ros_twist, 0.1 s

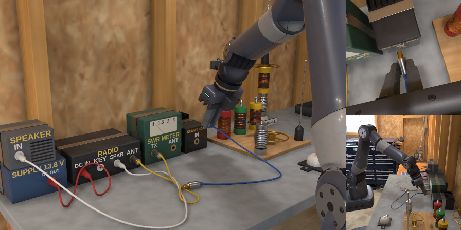R 480 -351 958, 44 -16 -89, -35 -94 0, 14. Camera 42 581 1256, 49 -83 -26, -86 -51 0

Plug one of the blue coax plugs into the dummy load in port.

twist: {linear: {x: 0.005, y: -0.005, z: -0.093}, angular: {x: 0.00, y: 0.00, z: 0.00}}
gripper: {position: 0.000}
